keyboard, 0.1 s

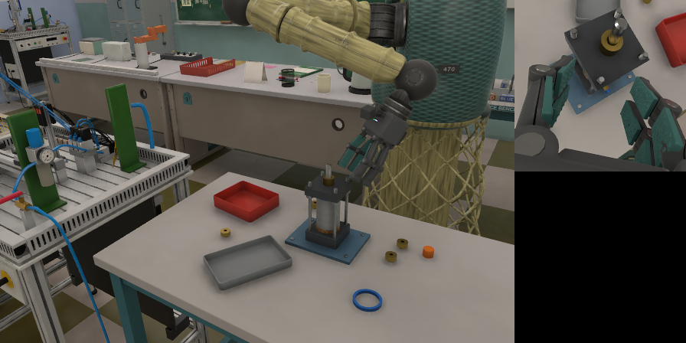R 204 426 890, -53 84 -10, -19 0 98, 64. Base. Camera 607, -2 43 90, 100 5 0

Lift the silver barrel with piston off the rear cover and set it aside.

> f8 w1
